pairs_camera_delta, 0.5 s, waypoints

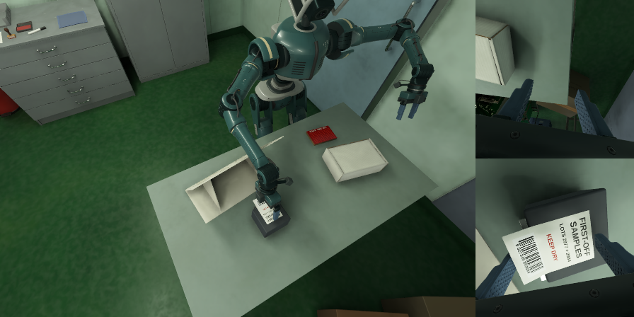R 122 197 948, 8 69 72, 48 61 -64, 107. L 810 -203 1114, 1 86 51, 97 -14 20, 60. Base. Camera 988, 1 -55 -83

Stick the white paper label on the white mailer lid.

R: position x=+5 y=+1 z=-15 rotation rx=-0.6 ry=+0.1 rz=-0.2 grip=-1 | L: position x=+0 y=+1 z=+0 rotation rx=+0.1 ry=+0.0 rz=+0.0 | base forward=+0 left=+0 turn_left=+0.0
